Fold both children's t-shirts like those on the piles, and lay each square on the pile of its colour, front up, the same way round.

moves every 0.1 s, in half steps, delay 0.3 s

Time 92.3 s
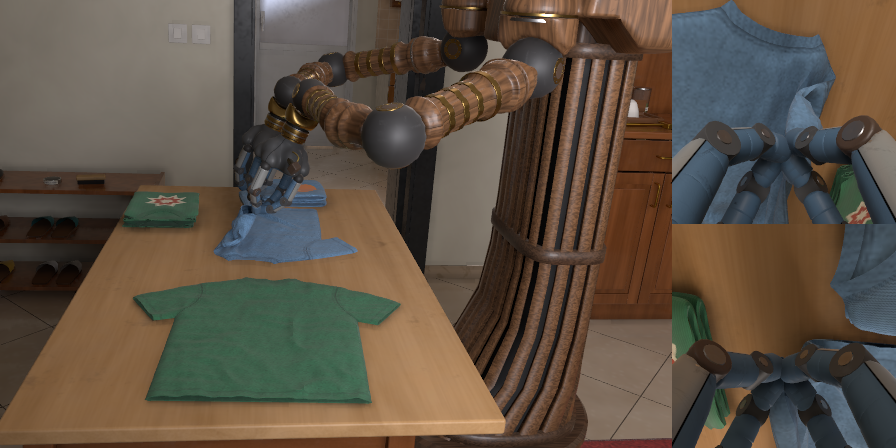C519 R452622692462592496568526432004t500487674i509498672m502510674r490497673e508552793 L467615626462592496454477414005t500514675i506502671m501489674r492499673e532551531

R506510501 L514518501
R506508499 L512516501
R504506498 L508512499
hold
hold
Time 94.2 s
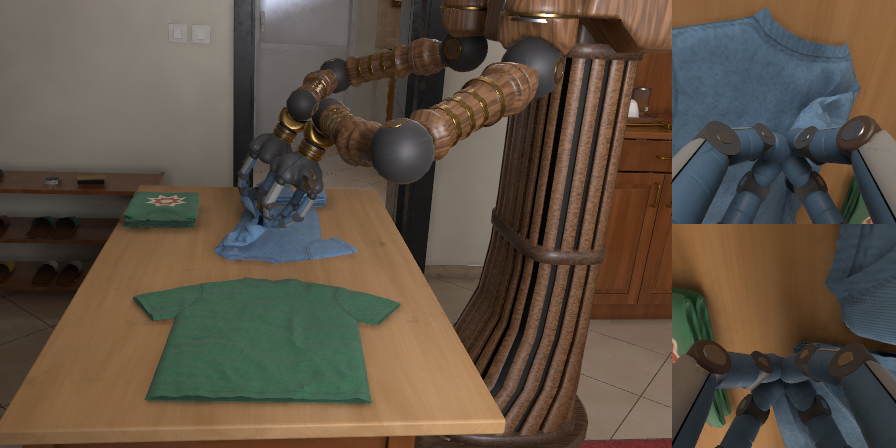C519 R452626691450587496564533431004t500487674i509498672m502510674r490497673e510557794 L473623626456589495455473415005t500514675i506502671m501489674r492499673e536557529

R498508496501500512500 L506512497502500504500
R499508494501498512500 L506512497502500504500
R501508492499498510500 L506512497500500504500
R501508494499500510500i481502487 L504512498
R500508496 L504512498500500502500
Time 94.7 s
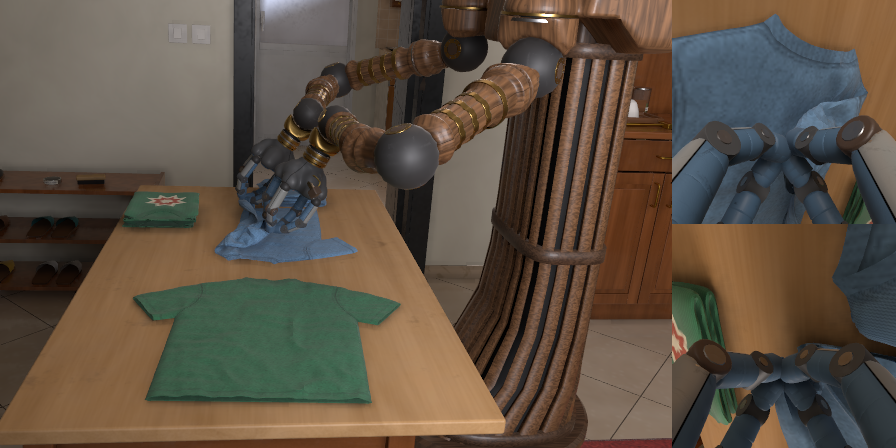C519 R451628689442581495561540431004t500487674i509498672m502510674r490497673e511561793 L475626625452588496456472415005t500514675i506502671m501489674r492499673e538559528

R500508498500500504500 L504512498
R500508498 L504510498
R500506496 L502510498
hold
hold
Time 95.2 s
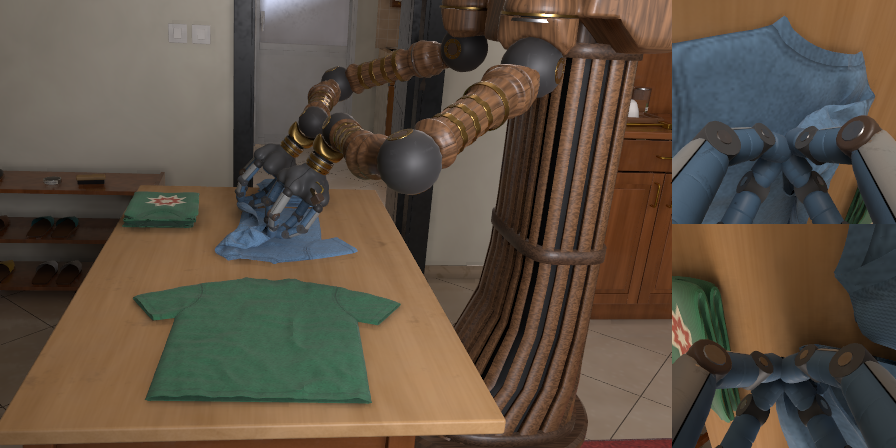C519 R450630688436577494558543431004t500487674i509498673m502510674r490497673e512564793 L476629625450587495457471415005t500514675i506502671m501489674r492499673e539561528

hold
R500496498500500498500 L498492498500500498500
R498492498501500494500 L492480497500500496500
R496490498501500492500e490476499 L486476497500500496500e482470504
R496490498501500492500 L484476497501500494500
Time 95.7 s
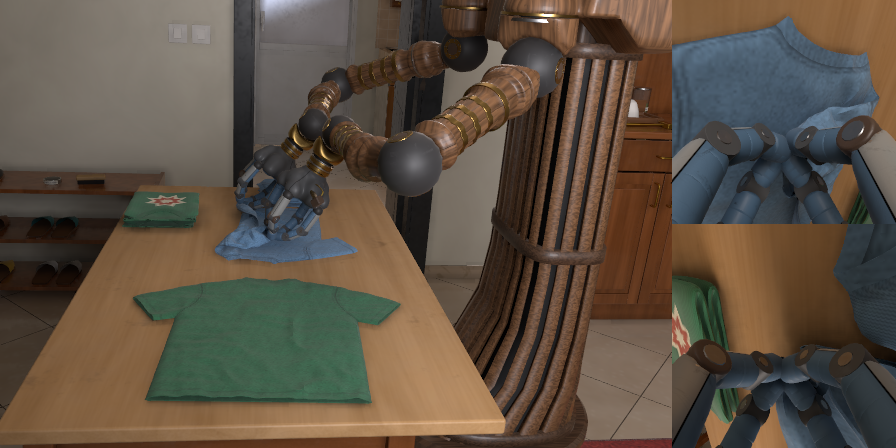C519 R450630688436576494558543431004t500487674i509498673m502510674r490497673e512564793 L476630625450587495457471415005t500514675i506502671m501489674r492499673e539562528

R494490497501500492500 L482474496501500494500
R494490497501500492500 L480474496501500494500
R492490497501500492500 L476474496501500494500
R492490495501500490500 L474474496501500494500
R492490495501500490500 L470476495501500492500
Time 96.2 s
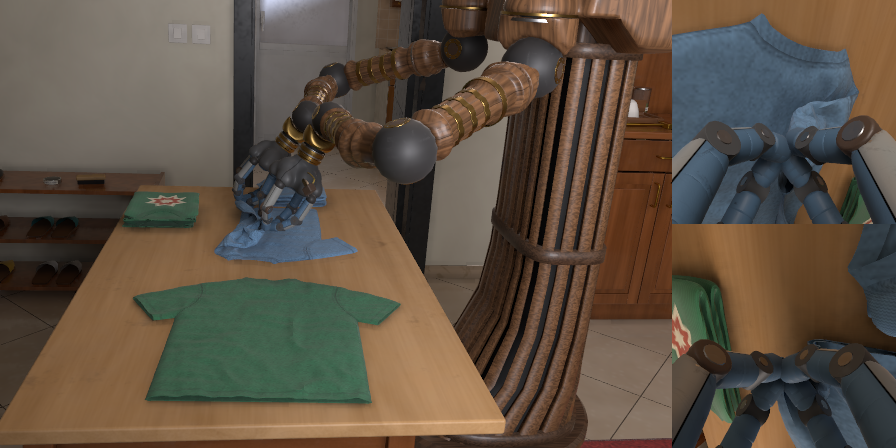C519 R448628687441581494561540431004t500487674i509498673m502510674r490497673e510560792 L472623625455589496455473415005t500514675i506502671m501489674r492499673e536556528

R490490495501500490500 L468478495503500492500
R488492497501500488500 L464480495503500492500
R488492497501500488500 L463480493501500492500
R488494495501500488500 L460484494501500492500
R488494495501500488500 L460488494501500492500
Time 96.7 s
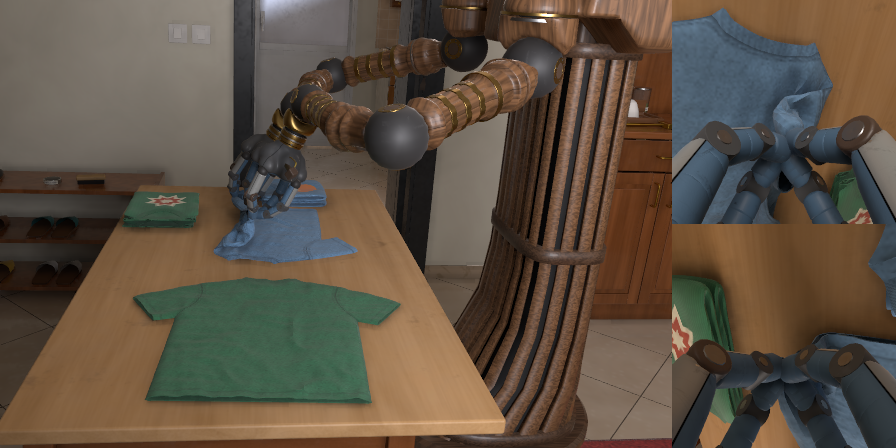C519 R446625687449586495564534431004t500487674i509498673m502510674r490497673e507556790 L464616624461592496454477414005t500514675i506502671m501489674r492499673e533551530

R488494495501500488500 L458490494501500492500
R488498495501500488500 L457492492501500492500
R486500495501500488500 L457496492501500492500
R488500495501500488500 L457500492501500492500e473484528
R488500497501500488500 L456504494501500492500e471484532
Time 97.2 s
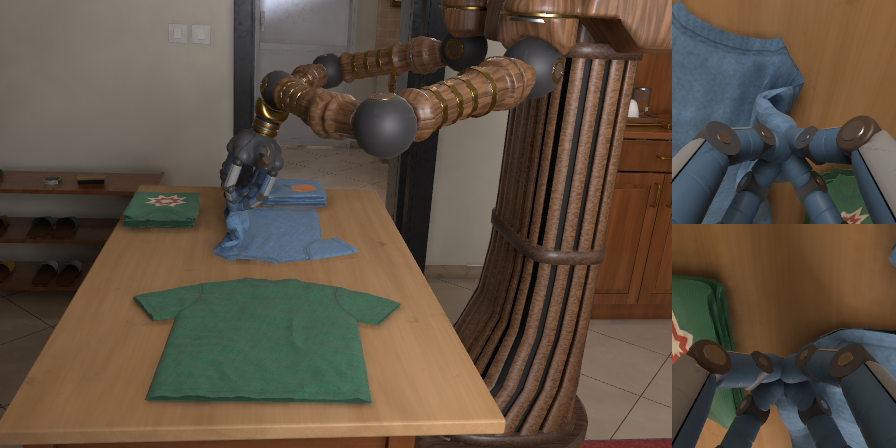C519 R443624686460591496568527432004t500487674i509498673m502510674r490497673e504553786 L453612623470595497452482414005t500514675i506502671m501489674r492499673e527547534

R488500495501500488500 L458504494501500492500
R488504495501500486500 L460508494503500492500
R488506497503500486500 L461512492503500492500
R490506497503500488500 L462516495501500492500
R490506495501500488500 L464516495501498492500
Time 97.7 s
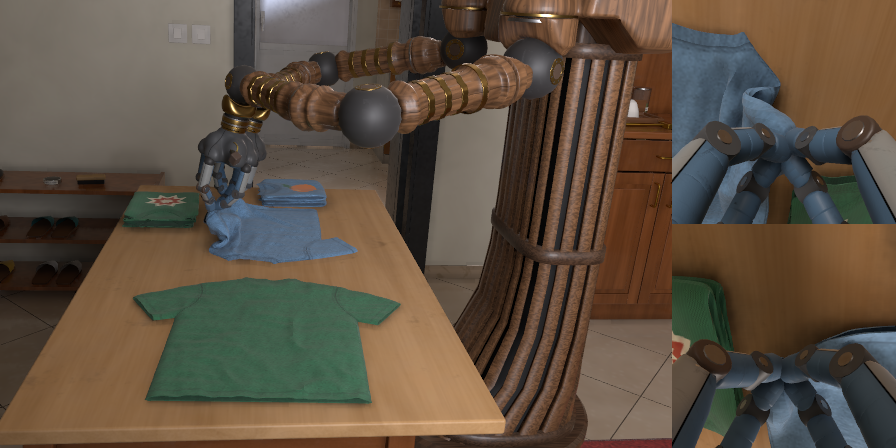C519 R439624685471596497571519432004t500487674i509498673m502510674r490497673e501551782 L440612621478598498450487414005t500514675i506502671m501489674r492499673e521544541

R490506497501500488500e489490483 L466518495501500492500
R492508497501500488500 L470520495501500492500
R494508497501500488500 L472520496501500492500
R496510496501500488500 L474522496501500492500
R496510496501500488500 L478522494501500494500
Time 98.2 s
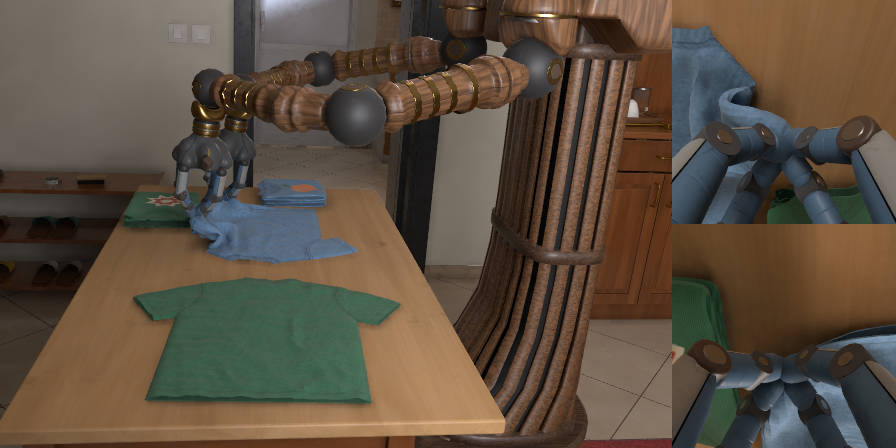C519 R436626684484599499573511432004t500487674i509498673m502510674r490497673e497550776 L430616620488599499449493414005t500514675i506502671m501489674r492499673e516546549

R496510498501500490500 L482522496501500494500
R496508498501500490500 L484522497501500492500
R496508498501500490500 L486524499501500494500e478496540
R498510498r520503486 L488522497498500498500e485496531
R500510498500500498500 L492520497
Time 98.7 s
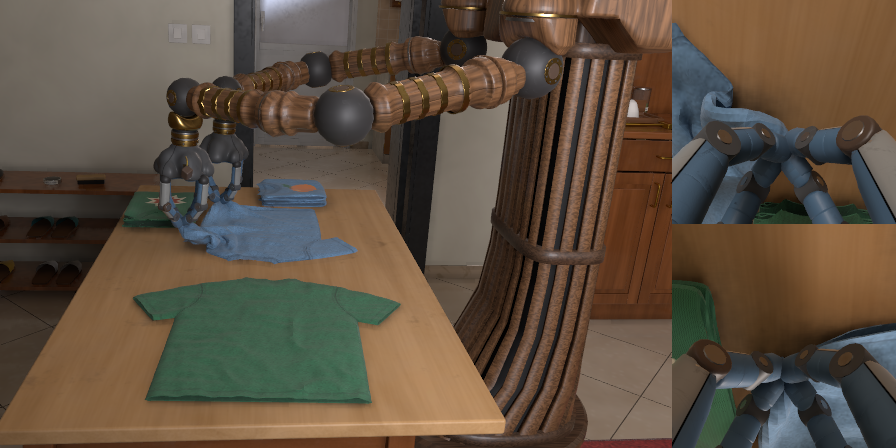C519 R435628684495600499574503432004t500487674i509498673m502510674r490497673e495551771 L423622619496600500449498414005t500514675i506502671m501489674r492499673e511548558

R500508498 L496520498
R500508498 L498518498
R502508498 L498516498
R502506498 L498516498
R502506498 L500514498
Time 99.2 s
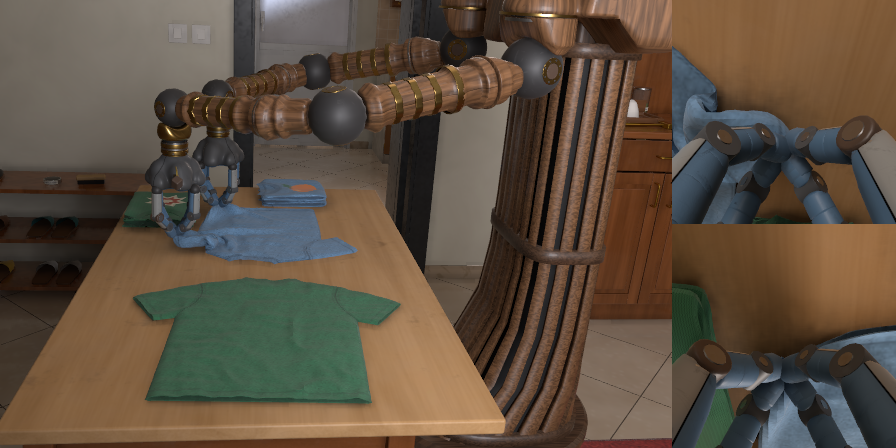C519 R434631684500600500574499432004t500487674i509498672m502510674r490497673e494552768 L419628619500600500449500414005t500514675i506502671m501489674r492499673e509549563

R502506498 L500512498
hold
hold
hold
hold
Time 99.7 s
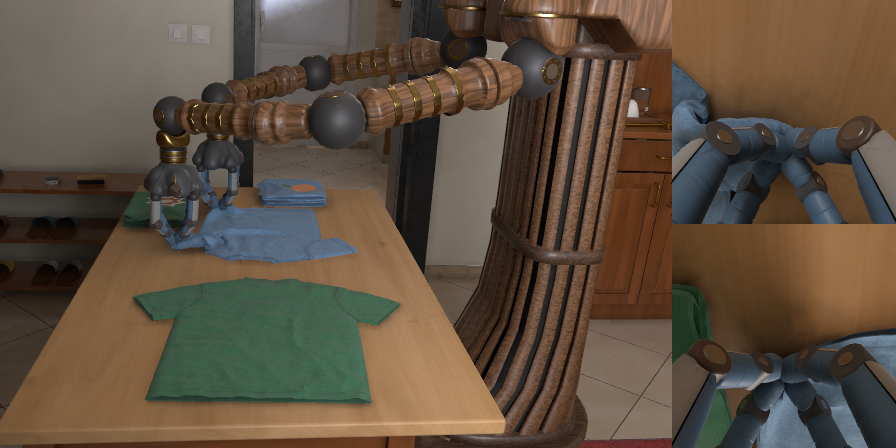C519 R434632684500600500574500433004t500487674i509498672m502510674r490497673e494553768 L418632619499600500449499414005t500514675i506502671m501489674r492499673e509551565

L500502500500500498500t500487492i487498491m499520487r517501488
L498502502t500495497i498498499m499508495r505501496
L498502504t500507502i513498506m499493503r490501504
L498502504t500509503i517498508m499489505r486501506
L498502504t500511503i518498507m499487504r483500506
L496502504t500505502i510500504m499492503r491500503
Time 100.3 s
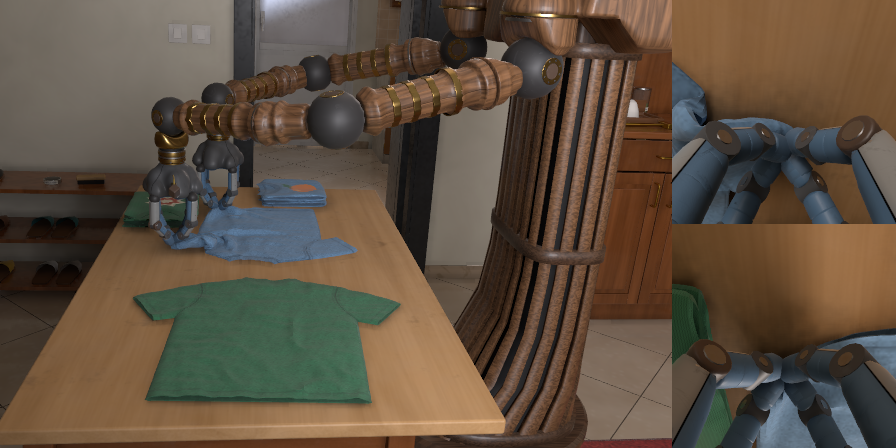C519 R434632684500600500574500433004t500487674i509498672m502510674r490497673e494553768 L418633619500600500449500414006t500514676i506502671m501488674r491499673e508551566

L496502502t500505501i508500501m499493501r492500501
L496502502t500502500i503500500m500497500r497500500
L498502504t500505500i505500500m500494500r495500500
L498502504t500502500i502500500m500497500r498500500
L496502502t500505500i505500500m500495500r495500500
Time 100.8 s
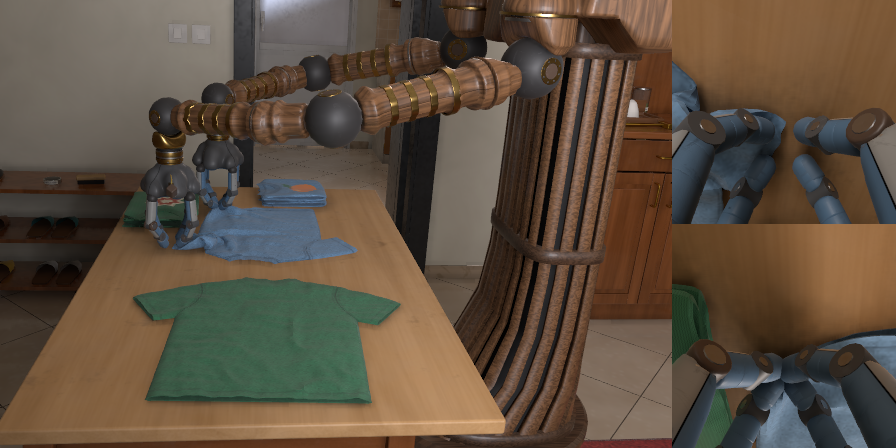C519 R434632684500600500574500433004t500487674i509498672m502510674r490497673e494553768 L416633620500600500449500414030t500525679i525500679m500475679r475500679e507551568

L496502502t500502500i503500500m500498500r497500500
L498502504t500505500i506500500m500495500r495500500
L498500504i504500500
L502490496
L509480491
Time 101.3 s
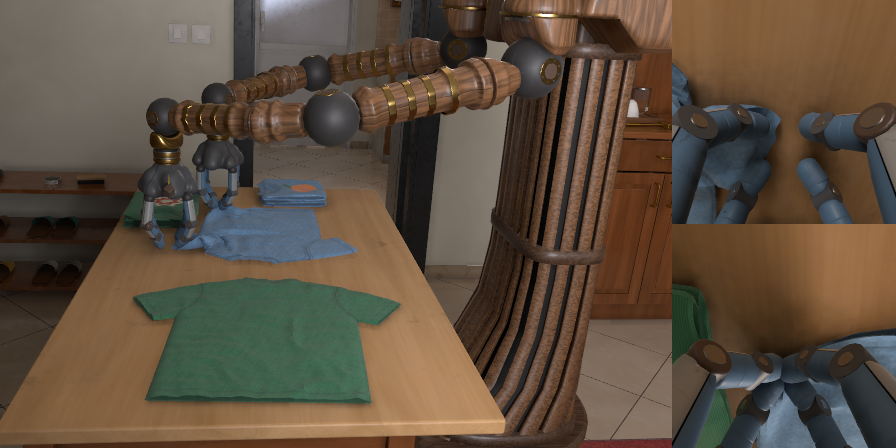C519 R434632684500600500574500433004t500487674i509498672m502510674r490497673e494553768 L415633621500600500449500414042t500531679i531500679m500469679r469500679e506551571

L511474487
L513470487e501478488
L513468487e501476488
L513468485e501482490
L513472487e501484492
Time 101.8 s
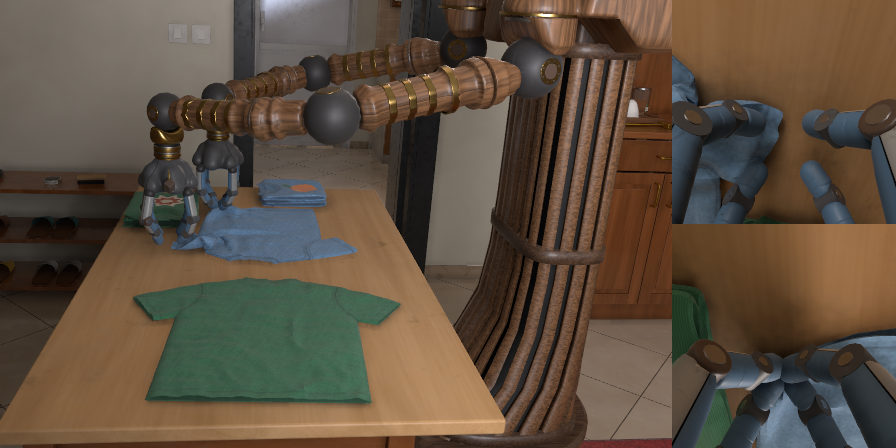C519 R434632684500600500574500433004t500487674i509498672m502510674r490497673e494553768 L415630621500600500449500414049t500535679i535500679m500466679r466500679e507550569

L509478489
L507488493
L504496498
hold
hold
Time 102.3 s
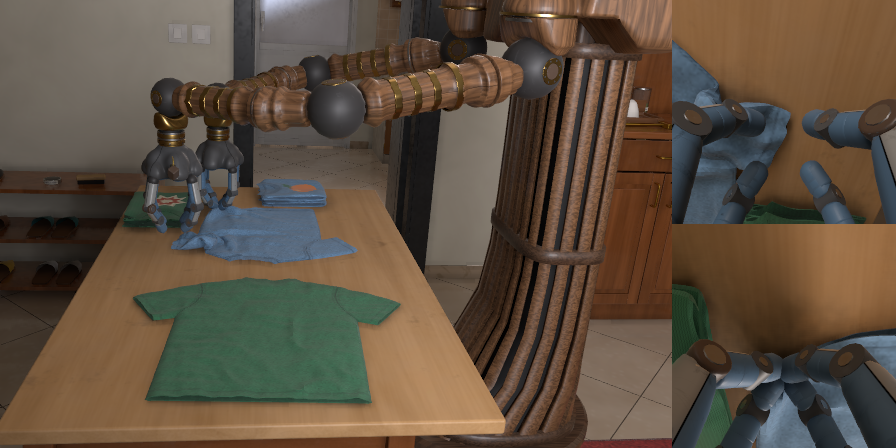C519 R434633684500600500574500433004t500487674i509498672m502510674r490497673e494553768 L418622617500600500449500414049t500535679i535500679m500466679r466500679e508545563

L516498499t500503500i503500500m500497500r497500500
L530496499502502500500t500508500i508500500m500492500r491500500
L538496497502504500500t500513500i513500500m500486500r486500500
L543496496500504500500t500512500i512500500m500487500r487500500
L546496498500506500500e512494475
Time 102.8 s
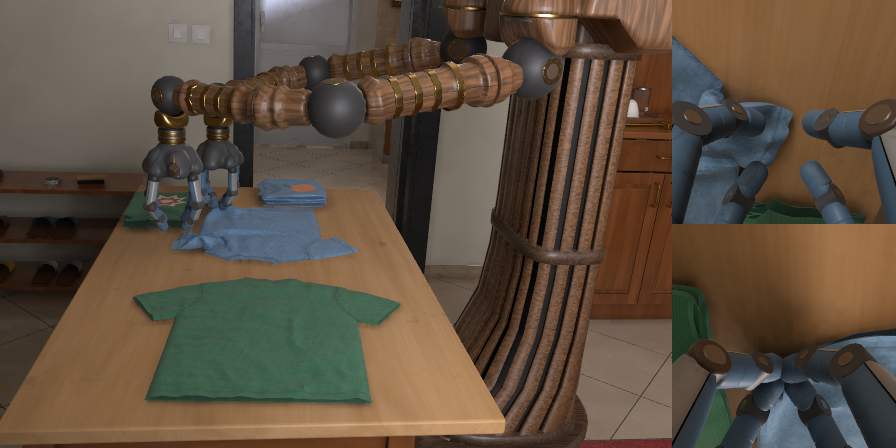C519 R433633684500600500574500433004t500487674i509498672m502510674r490497673e494553768 L420621618500600500449500414050t500535679i535500679m500465679r465500679e509545562

L550498498500506500500i504500500
L553498497500506500500m500499500
L554500499502506498500
L554502499502506498500
L554506497500506498500e514500479
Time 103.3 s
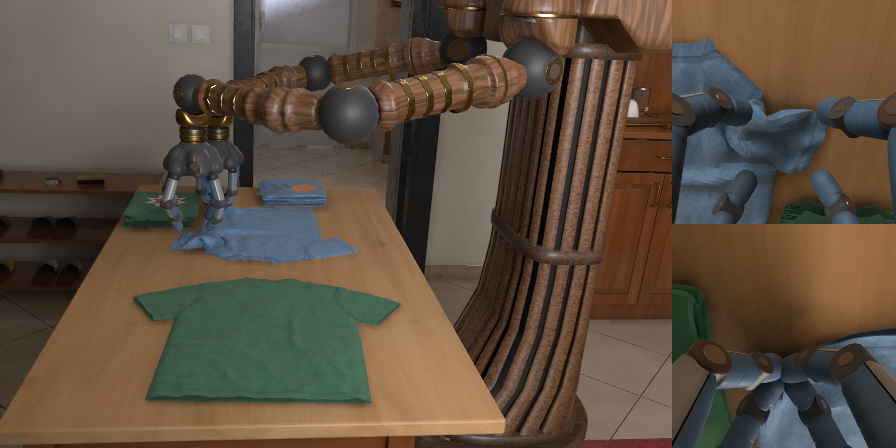C519 R434632684500600500574500433004t500487674i509498672m502510674r490497673e494553768 L430620617499600500445499416079t500549679i549500679m500451679r451500679e514546552

L553508497500506498500e514496479
L550510498500506498500e514506483
L546512498500508498500e513508485
L544514498500508498500e511506487
L541516496500506500500e511506487
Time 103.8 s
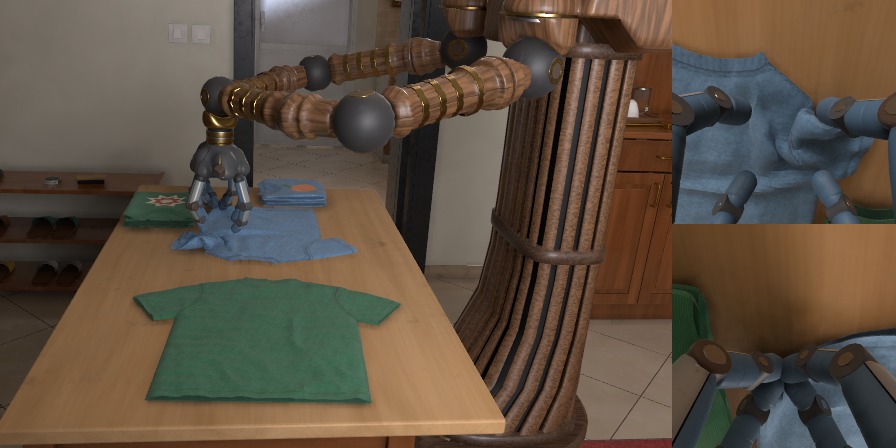C519 R434632684500600500574500433004t500487674i509498672m502510674r490497673e494553768 L446620617499600500440500420080t500550679i550500679m500450679r450500679e520547543

L536518497500506500500
L530518497502506498500
L526520498502506498500
L520520498500506500500
L516520497
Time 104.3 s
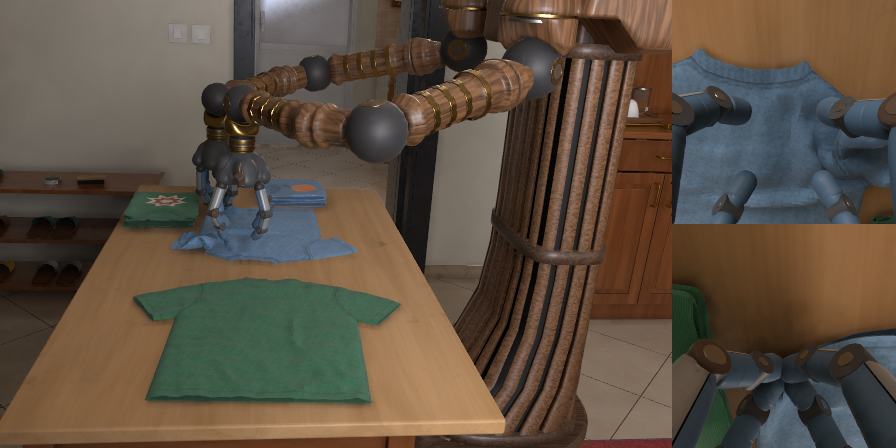C519 R434632684500600500574500433004t500487674i509498672m502510674r490497673e494553768 L457624617499600500435499424080t500550679i550500679m500450679r450500679e526550537

L512520499500502500500
L510518499
L506516499
L504514498
L502510498
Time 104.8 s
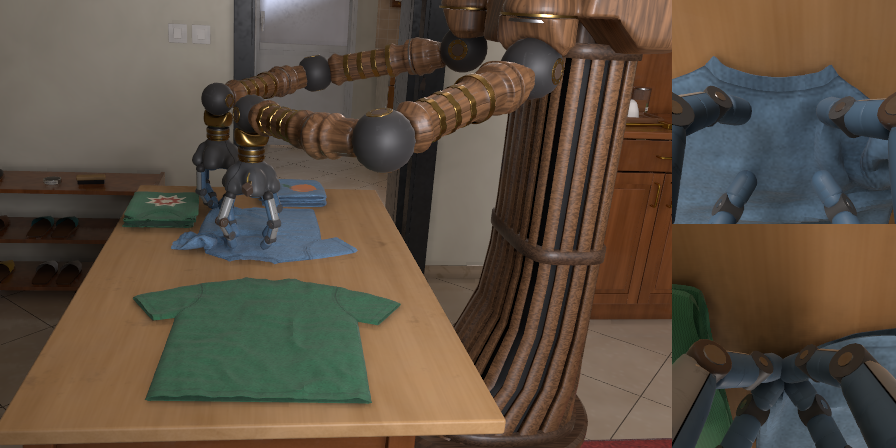C519 R434632684500600500574500433004t500487674i509498672m502510674r490497673e494553768 L462629617500600500432500427080t500550679i550500679m500450679r450500679e528554535

hold
hold
hold
L502502498
L502504498
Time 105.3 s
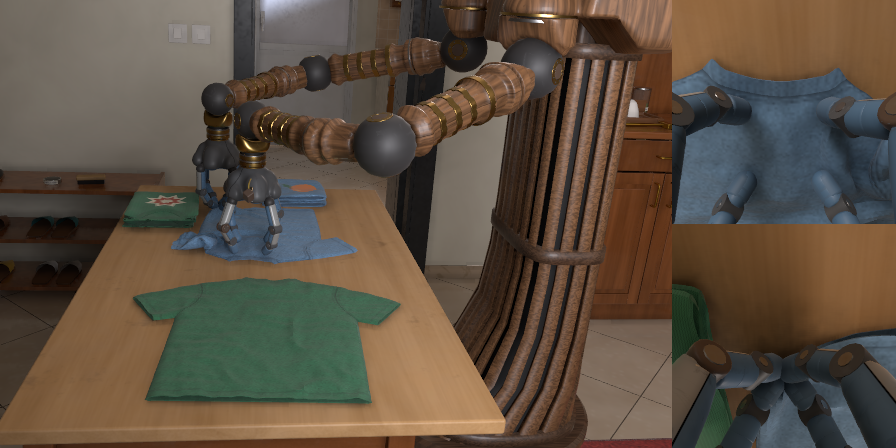C519 R434632684500600500574500433004t500487674i509498672m502510674r490497673e494553768 L463632617500600500432500427080t500550679i550500679m500450679r450500679e529556535

hold
L502504498
L502504498
L502504498
L502504498
L502504500
L502504500
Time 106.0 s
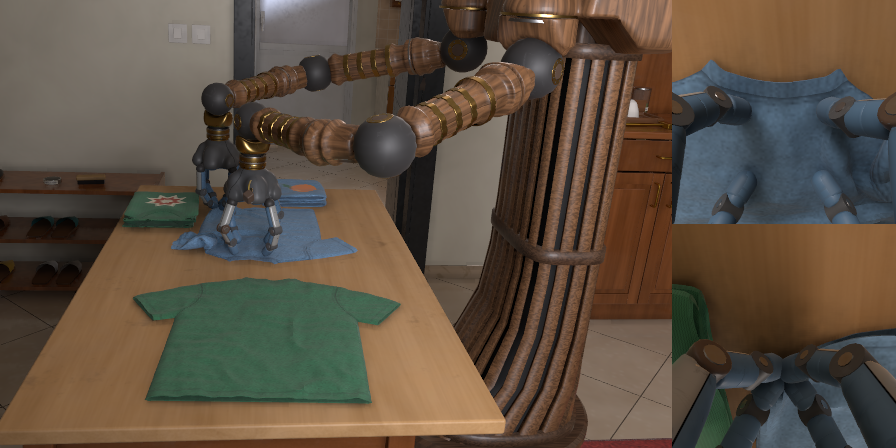C519 R434632684500600500574500433004t500487674i509498672m502510674r490497673e494553768 L463633617500600500432500427080t500550679i550500679m500450679r450500679e529556535

hold
L502502496500498500500
L505502492500496500500
L507502491500494500500
L507502491500494500500
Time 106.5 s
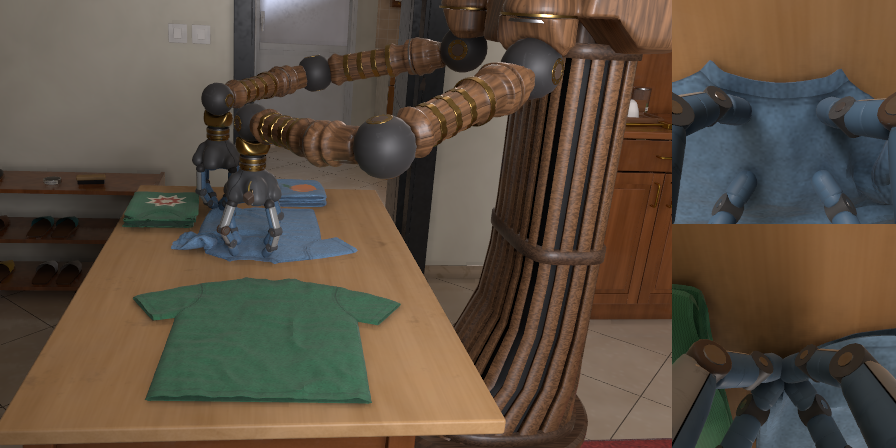C519 R434632684500600500574500433004t500487674i509498672m502510674r490497673e494553768 L463633617500600500432500427080t500550679i550500679m500450679r450500679e529556536

L507504489500494500500
L507504489500494500500
L507506491500494500500
L507506491500494500500
L507504489500494500500
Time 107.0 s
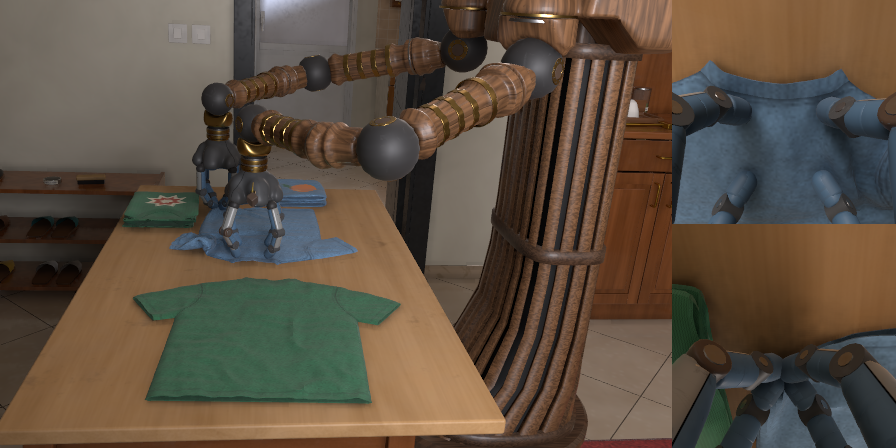C519 R434632684500600500574500433004t500487674i509498672m502510674r490497673e494553768 L464634615500600500435500424079t500550679i549500679m500450679r450500679e530557534

L507506489500494500500r501500500
L505506490i501500501
hold
Li502500501
Lt500501500
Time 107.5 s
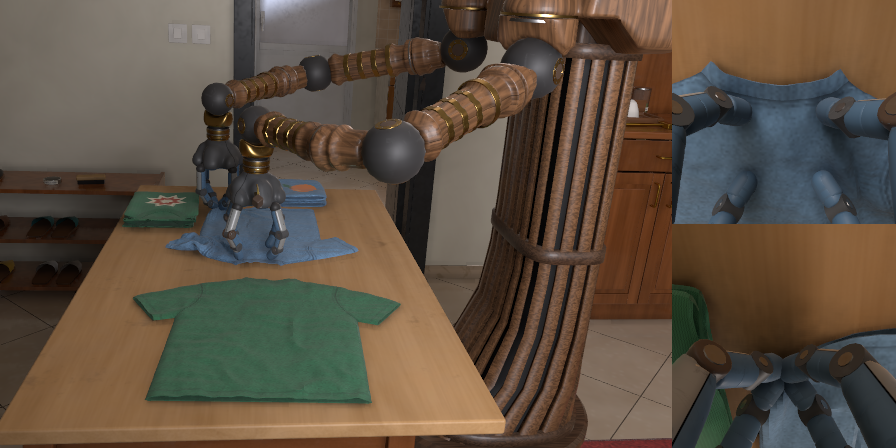C519 R434632684500600500574500433004t500487674i509498672m502510674r490497673e494553768 L465634613500600500440500420079t500549679i549500678m500450679r450500679e533558532

hold
R502500496 L503506494m501499500
R503500492 L503506490i503501500
R503500488 L503506486i503501501
R501500488 L503506484i503501501m501500501
R501500490 L503506484
R503500490 L503506486
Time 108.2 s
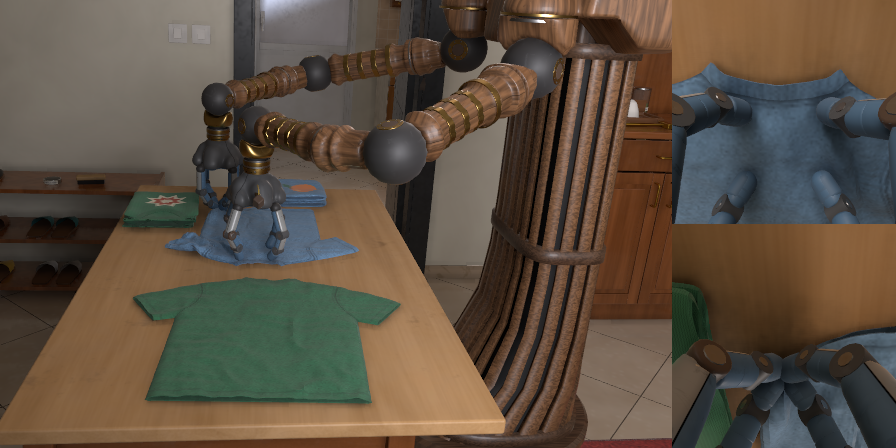C519 R434632683500600500574500433004t500487674i509498672m502510674r490497673e494553767 L465634612500600500440500420080t500550679i549500679m500450679r450500679e533558532

R503502488 L503506486
R503502488 L501506484
R503500488 L501506484t500501501m501501500
R503500488 L503506484
R503500490 L503506486
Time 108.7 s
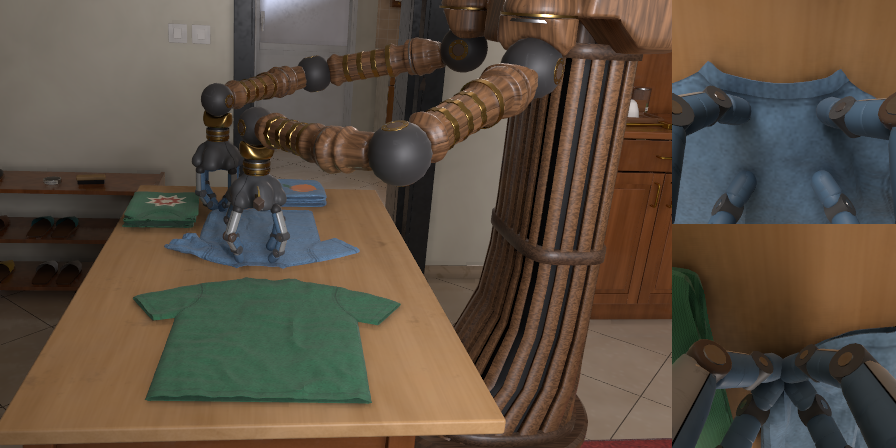C519 R434632681500600500574500432004t500487674i509498672m502510674r490497673e494553765 L466634609500600501440500420080t500550679i550500679m500450679r450500679e535558530

hold
Lr501501500
hold
hold
hold
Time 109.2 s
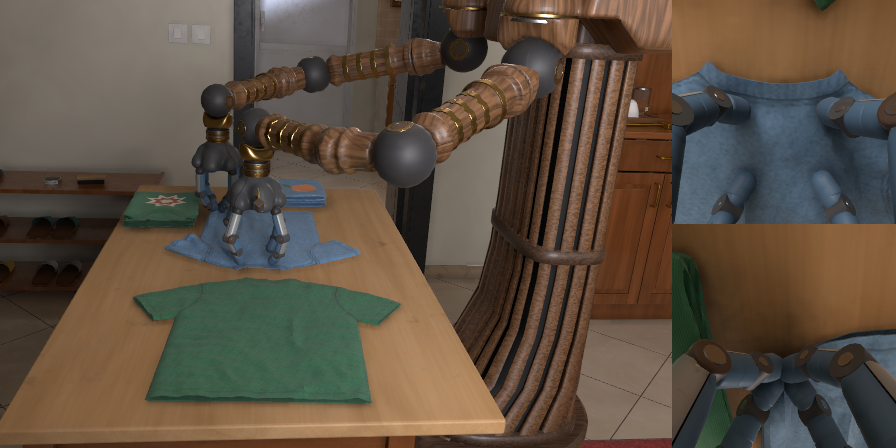C519 R434632678500600500574500433004t500487674i509498672m502510674r490497673e493554763 L466634606500600500440500420080t500550679i550500679m500450679r450500679e537558528

hold
R500502500t500512493i483502489m498481487r518503488 L502498498m500501499r500501500
R500502504t500504498i494502496m498492495r507503496e498490502 L502490498r500501501
R499502506t500493503i509502504m498507503r492503503 L500486498t500501500i500501500
R501502506t500490504i514502506m498512505r487503505 L502482498t500500499i499500499m500499500r500499500
R502504504t500488504i518501506m498516505r483502506 L502482500
R502504504t500494502i510500504m499509503r490500504 L502484500t500499500
R500502504t500494500i508500501m500508501r493500501 L502484498
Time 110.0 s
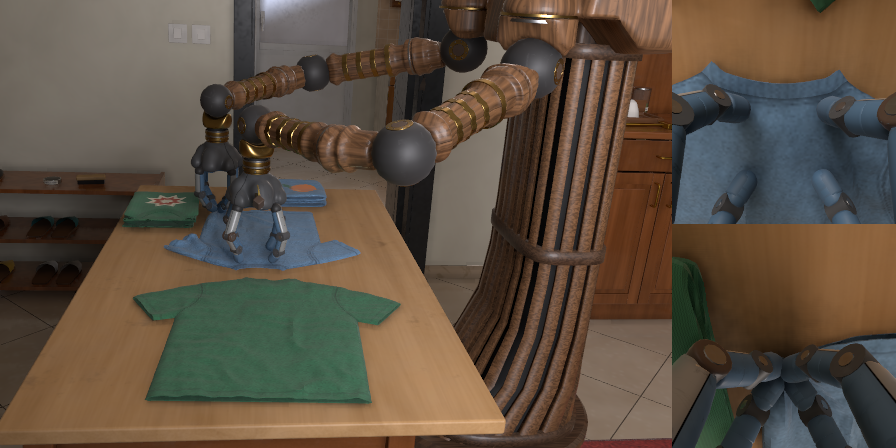C519 R434633679500600500574500433007t500486675i510499673m502512674r488498674e493553764 L466632606500600500440500420079t500551680i551501680m500451678r451501679e536557528

R500502504t500498500i502500500m500502500r498500500 L502484498e492480501
R502502504t500495500i504500500m500504500r496500500 L502484498
R502504504t500497500 L502484498
hold
L500498498
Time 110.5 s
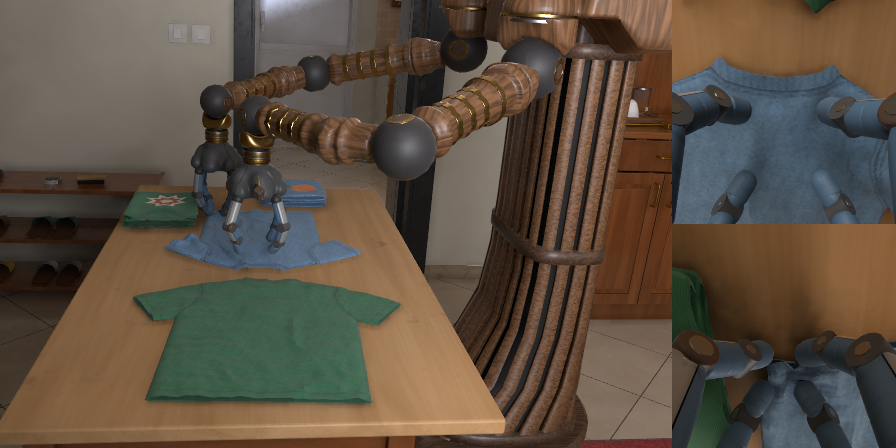C519 R433633681500600500574500432034t500473679i527500679m500527679r473500679e493553765 L466627606500600500440500420079t500550679i550501679m500450678r451500679e536554528

hold
L502502498
Rm501501500
hold
R502494498 L508498501500498500500t500494500i495499501m500504501r506500500
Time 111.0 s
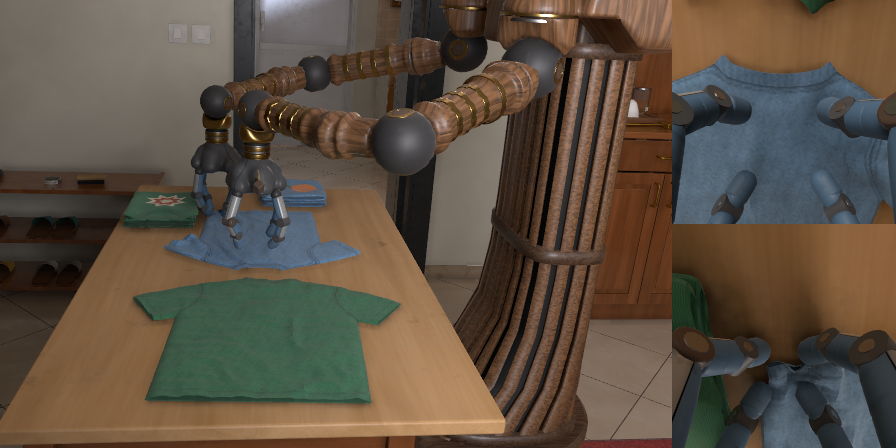C519 R433634682500600500574500433039t500470679i530500679m500529679r470500679e494553765 L466624606500600500440500420079t500550679i550501679m500450678r451500679e536552527

R506486499m500501500 L522494504500494500500t500488500i489499501m500510501r512500500
R510478499 L534490507500492500500t500487500i488500500m500511500r512500500
R514474499 L539488510502492500500t500487500i487500500m500513500r513500500
R520472500 L543488510500490500500t500494500i488500500m500512500r506500500
R526472498500498500500 L547490512500490500500t500494500i494500500m500506500r506500500
R534472499 L551490517500490500500t500499499i498500499r502500499
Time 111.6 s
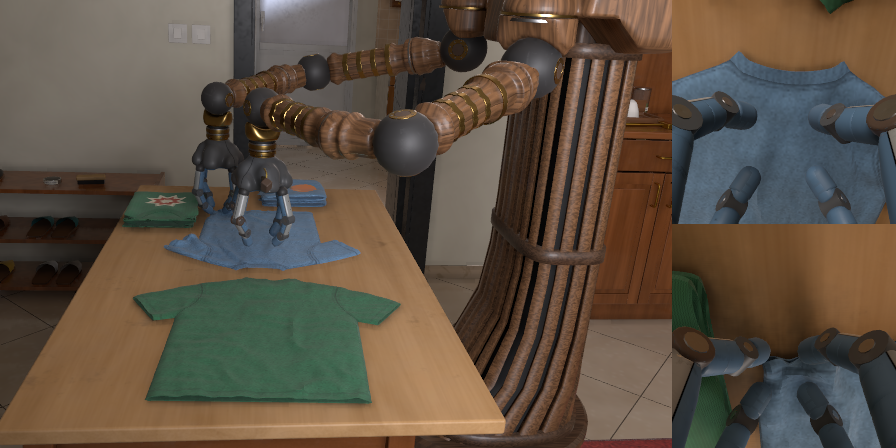C519 R434631682500600500574500433040t500470679i530500679m500530679r470500679e494552766 L470623608500600500443500418061t500539679i542500679m500458679r460500679e537552526

R542474500 L553488517500488498500t500494498i494500497m500505497r507500497e502496496
R548476502502498500500 L557490517500486498500t500499500i498500500m500503500r502500500e500494498
R556476501e508484523 L559492519500486498500e500498498
R564480502e510486527 L560494521500488498500r499500501
R570484502500498498500e512492527 L560494521500486498500
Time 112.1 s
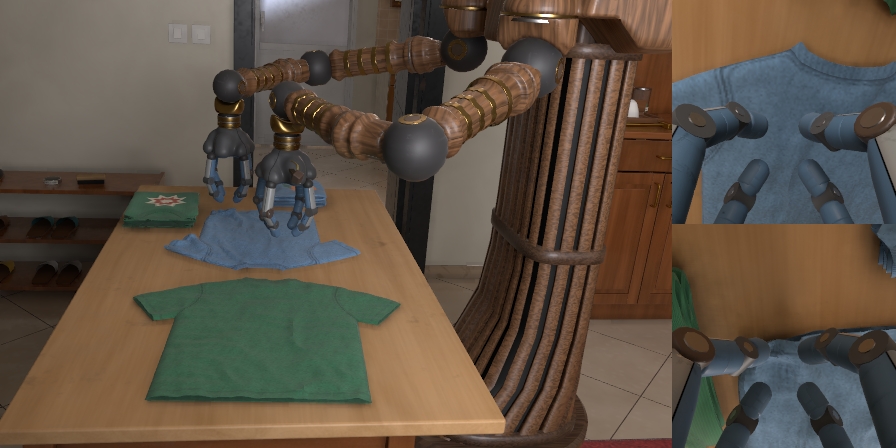C519 R442623682500600500574500433041t500470679i530500679m500530679r470500679e495549771 L483619612499600500452500412042t500530678i531500678m500468679r469500678e540553524

R574486503e514498527 L558496521500486500500
R576488503500498498500e514500525 L556498521500486500500
R578494501e514500525 L556502523500486498500
R580498501500498498500 L554504523502486498500
R578500503 L550506521500486498500
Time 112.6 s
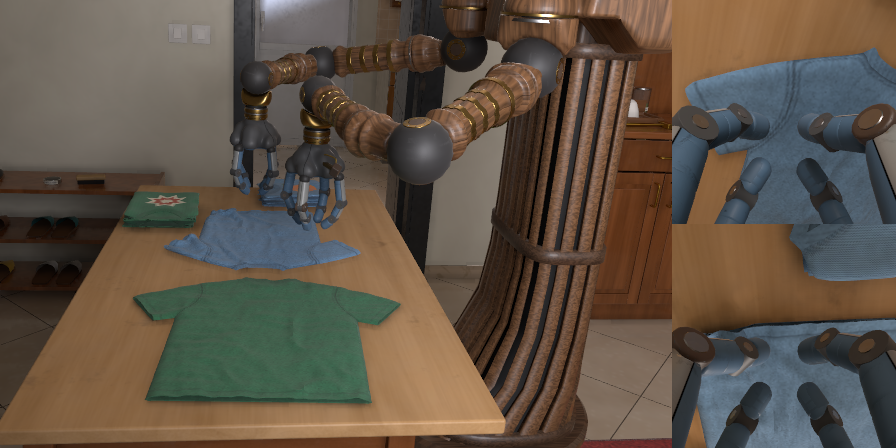C519 R460617683499600500575501434041t500470679i530500679m500530679r470500679e498547779 L499617618499600500465500406039t500530679i530500679m500470679r470500679e542555523

R574504503500498498500 L547508516500484498500
R568508502 L541510516500486500500
R564510502502498498500e509504515 L537512515500486500500
R558512501e507502511 L533512513500486498500e485498511
R548514500e507506509 L527514510500488498500e479474506
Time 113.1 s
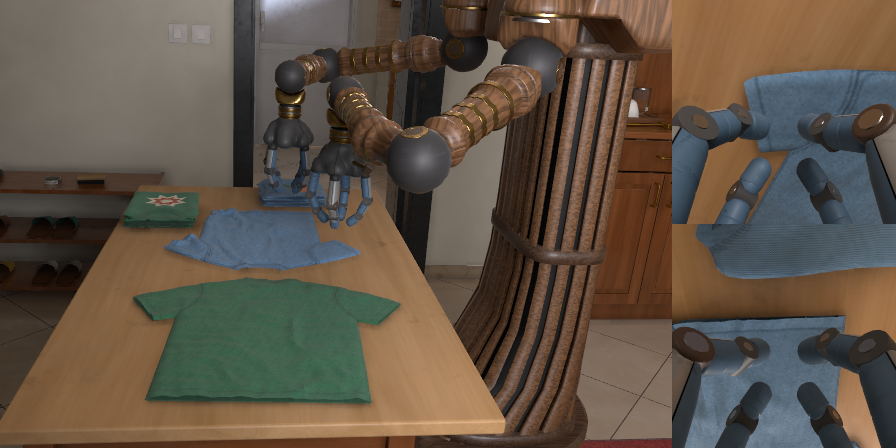C519 R481616684499600500577500436041t500470679i530500679m500530679r470500679e502549785 L513617625500600500479500402039t500530679i530500679m500470679r470500679e542560525

R540516500500498500500 L521516508500490500500e482472504
R534518501 L517516508e488488505
R526518500 L516516505502498500500
R520520500500500498500 L512516503
R514518499 L508516501
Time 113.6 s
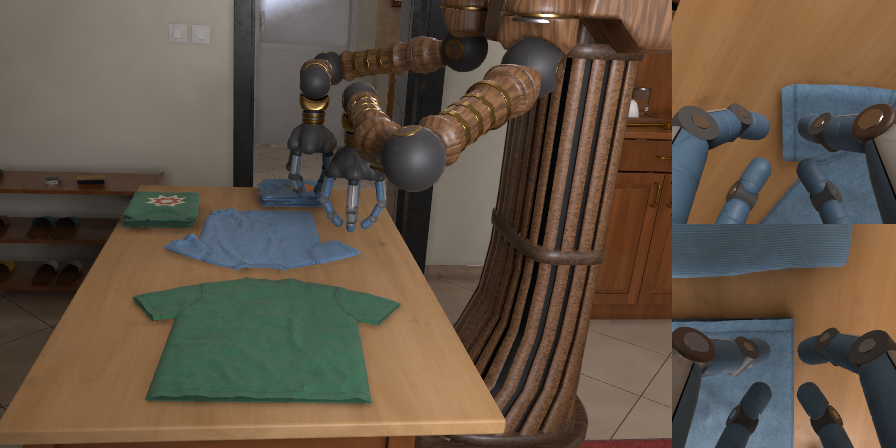C519 R495620685499600500578501437041t500470679i530500679m500530679r470500679e504552788 L521621629500600500491500400039t500530679i530500679m500470679r470500679e540559526

R508516499 L504514498
R504512498 L502512498
hold
R502502498
hold
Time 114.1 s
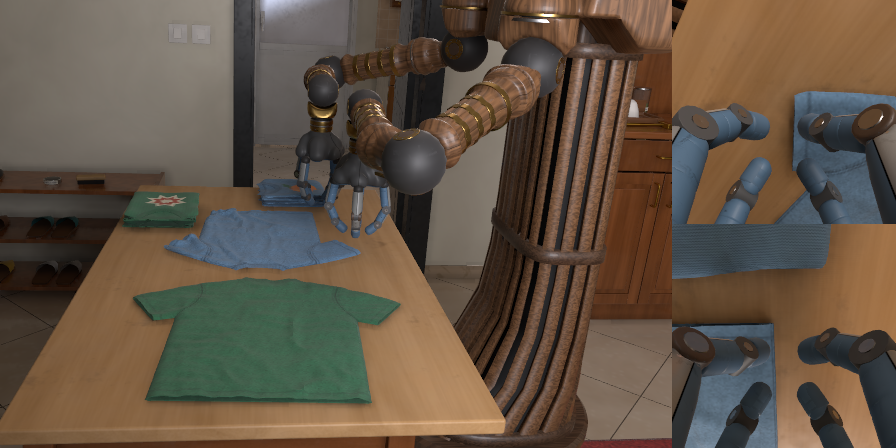C519 R500624686500600500578500437041t500470679i530500679m500530679r470500679e506555788 L523625630500600500492500400039t500530679i530500679m500470679r470500679e540561526

hold
R500508498 L504508498
R500514498 L504514496
R502518498 L502518496
R502520498 L502520496
R502522498 L504522496
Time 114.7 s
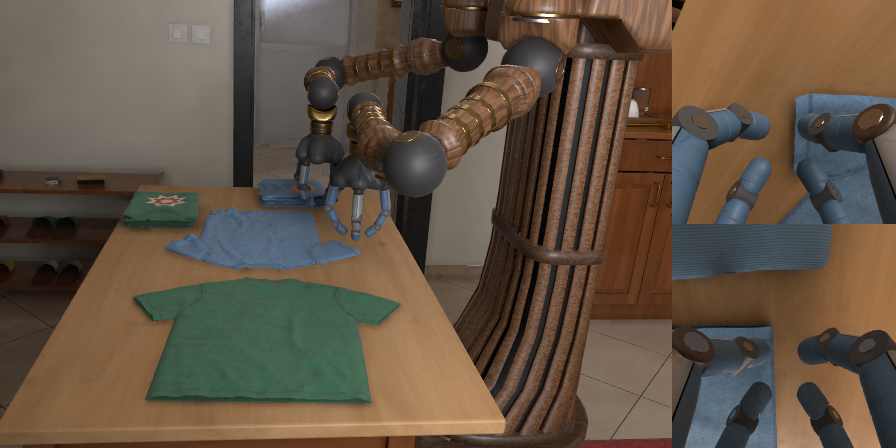C519 R500626686500600500578500437041t500470679i530500679m500530679r470500679e506556788 L524626630500600500492500400039t500530679i530500679m500470679r470500679e541561526

R502522498 L504522496
R502518498 L502520496
R502514498 L502516496
R502510498 L502510498
hold
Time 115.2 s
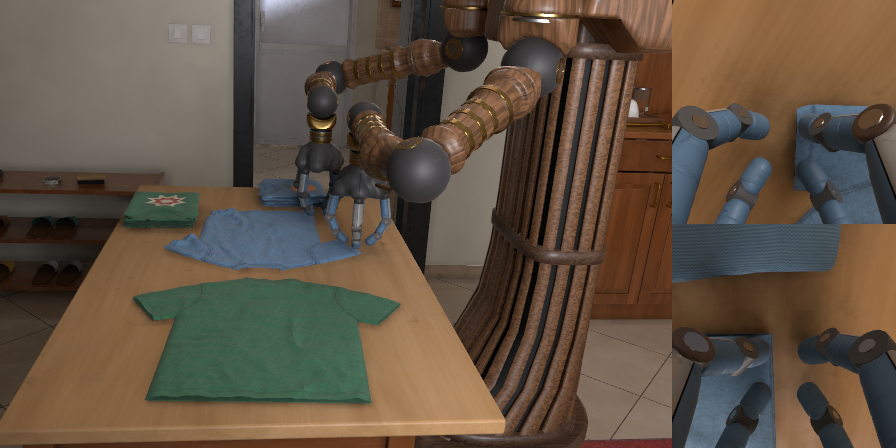C519 R500632686500600500578500437041t500470679i530500679m500530679r470500679e507559788 L524631629500600500492500400039t500530679i530500679m500470679r470500679e543564526

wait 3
R502502498 L502502498
R502504498 L502504498
hold
L502504498
R502502498 L502504498
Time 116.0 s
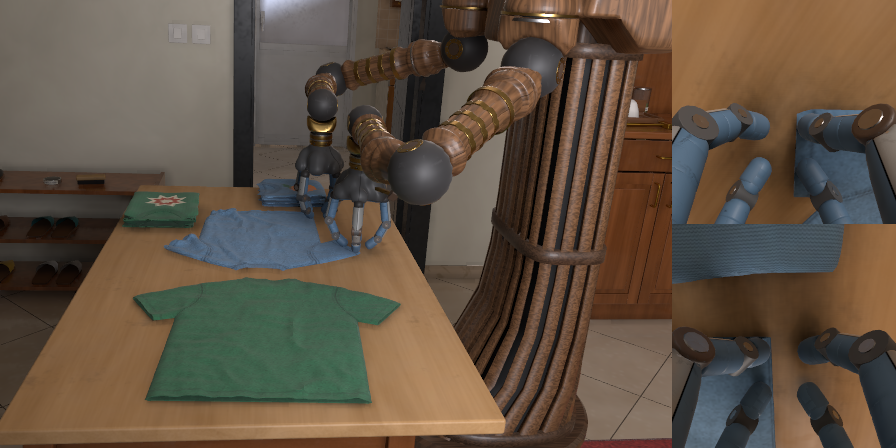C519 R500633686500600500578500437041t500470679i530500679m500530679r470500679e507560788 L524633629500600500492500400039t500530679i530500679m500470679r470500679e543565526

R502504498 L502504498
L500506498
Rt500501500i496500499m500498499r503500499 Lt500498499i497500499m500503499r502500499
R500504496t500505498i491500496m500492497r509500496 Lt500495498i492500497m500508497r506500498
R498504496t500511495i483500492m500483493r517500492 L500506496500500500500t500491496i486500493m500514493r513500494
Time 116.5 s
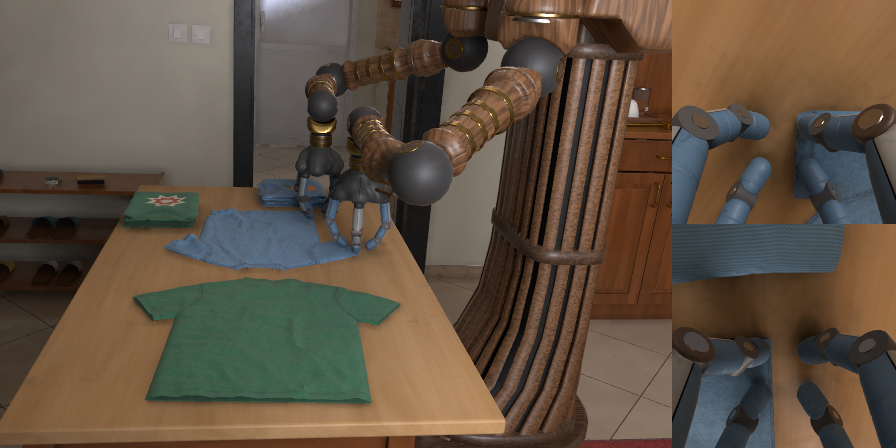C519 R500634686500600500578500437041t500470679i530500679m500530679r470500679e507560788 L524634629500600500492500400039t500530679i530500679m500470679r470500679e543565526

R498504496t500516492i476500487m500476488r524500487 L498504496t500487494i480500490m500520490r519500491
R500502496t500517491i476500486m500476486r524500486 Lt500484491i477500486m500523486r524500486
R501502494t500511494i485500491m500485491r515500491 L500504496i483500490m500517490r517500490
Rt500488508i515501510m500513509r485501510 L500506496t500492496i488499493m500513493r512500493
R498500496t500489506i512501508m500511507r487501508 L500506496i489499494m500511494r511499494
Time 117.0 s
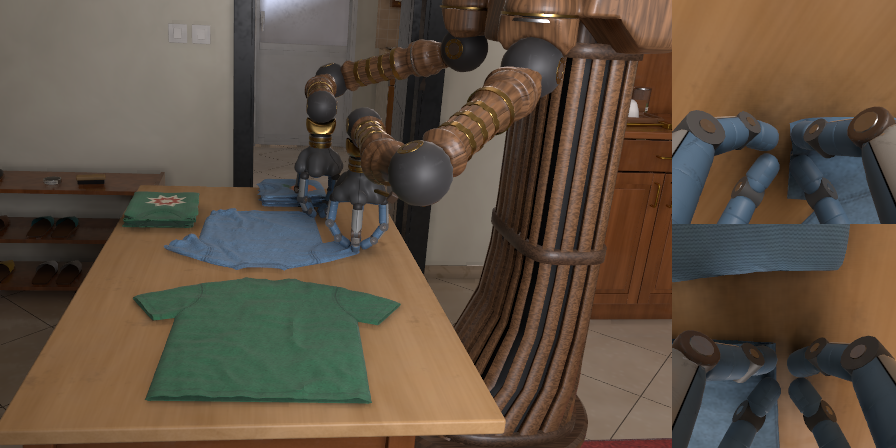C519 R499634685500600500578500437014t500481674i513500672m500515672r486500672e507561787 L523634629500600500492500400016t500520675i517500673m500484673r482500673e543565526

R498500496t500498502i502501502m500501501r498501502 L500506498t500492496i487498493m500513492r512499493
R498502496t500500502i505500503m500504503r495500503 L498506498t500491495i486498492m500514491r514499492
R498504496t500505498i493500497m500493497r507500497 Lt500490495i486498491m500515491
R501504494t500511493i483500490m500483490r517500490 L498506496i486499491r515500491
R501506494t500518489i472500481m500472481r528500482 Lt500490494i485499490m500516490
